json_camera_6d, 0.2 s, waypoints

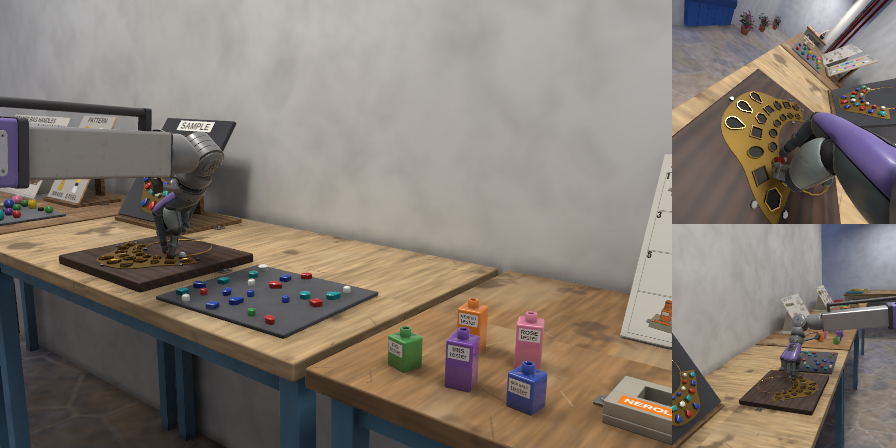R -339 52 1288, 0 98 21, -69 -15 71, 0, tips 15 40 123, 15 65 123, 6 35 82, -9 30 74, -18 32 66. Base. Camera 363, 0 -98 -21
{"arm": {"position": [-0.339, 0.052, 1.288], "rotation": [-0.725, 0.140, -0.675, -0.689, -0.150, 0.709], "gripper": 0.000, "thumb": [0.015, 0.040, 0.123], "index": [0.015, 0.065, 0.123], "middle": [0.006, 0.035, 0.082], "ring": [-0.009, 0.030, 0.074], "little": [-0.018, 0.032, 0.066]}, "base": [0.000, 0.000, 0.000]}

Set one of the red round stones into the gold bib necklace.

{"arm": {"position": [-0.339, 0.055, 1.289], "rotation": [-0.725, 0.140, -0.675, -0.689, -0.149, 0.709], "gripper": 0.001, "thumb": [0.015, 0.043, 0.122], "index": [0.015, 0.063, 0.123], "middle": [0.006, 0.035, 0.083], "ring": [-0.009, 0.030, 0.073], "little": [-0.017, 0.032, 0.067]}, "base": [0.000, 0.000, 0.000]}
